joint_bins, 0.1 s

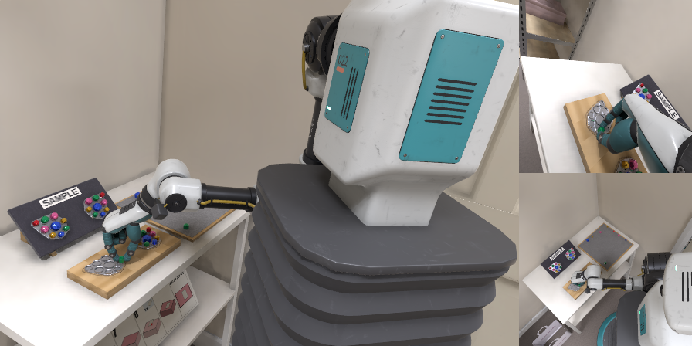R joints -12 10 107 4 -58 8, 381 -283 46, 0 0 -100, 100 -8 0, 1, tips 15 34 124, 16 55 126, 7 45 63, -10 42 56, -22 41 51. Torso joints 454. Base. Camera 316 467 591, -27 -88 -38, -96 23 15

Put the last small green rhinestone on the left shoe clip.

129 128 127 128 128 128 0 128 128 128 128 128 128 128 128 128 128 128 128 128 128 128 128 128 128 128
